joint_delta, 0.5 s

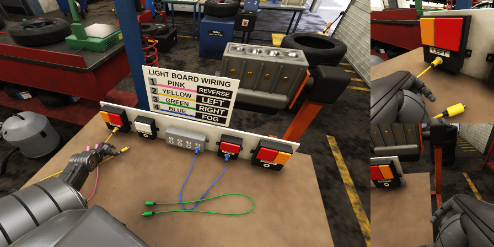R joints -36 117 -13 111 30 12 119, 416 -338 181, -11 63 -77, 96 -13 -24, 26, tips 12 13 105, 12 66 105, 5 37 62, -8 34 55, -18 33 50. L joints -25 29 33 87 39 -29 51, 361 581 32, 58 -22 -78, -35 -94 0, 18, tips 13 -18 105, 13 -61 105, 6 -37 62, -8 -34 55, -18 -33 50. Torso joints 801. Base. Head 32 45. Camera 121 43 694, 61 37 -70, 52 -85 0

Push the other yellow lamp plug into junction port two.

R500500500500500500500501t500500500i500500500m500500499l500500500 L540492472450487526488488t500491500i500508500m500500500r500500500l500500499
